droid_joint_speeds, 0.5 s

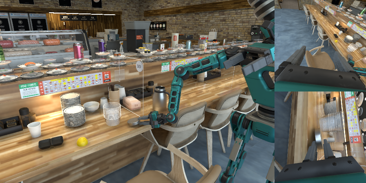R joints 60 51 -120 74 1 -78 -125, 476 -549 753, 51 -82 -26, 14 -22 97, 24. L joints 141 31 -118 122 61 -43 -94, 484 13 1192, 78 -42 -47, -47 -88 0, 94. Torso joints 196. Camera 1142 335 1325, -56 -77 -32, -81 59 -1

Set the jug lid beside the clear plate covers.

[0.06, 0.09, 0.03, 0.11, 0.11, 0.14, -0.10, 0.69, 0.00, 0.00, 0.00, 0.00, 0.00, 0.00, 0.00, 0.00, 0.000]
